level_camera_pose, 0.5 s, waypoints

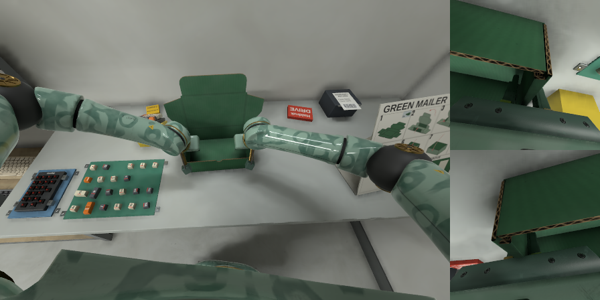R 85 541 415, -4 88 48, -100 1 -9, 9. L -144 531 397, -3 86 50, -100 1 -7, 26. Base. Head 6 54. Camera 560, 0 81 59, 100 0 0
R521635354496588548400501491009 L464633349497586550400501493026 B500500500 E500500

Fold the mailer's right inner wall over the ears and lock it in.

R521636354496588548400501491008 L464633349497587550400501493026
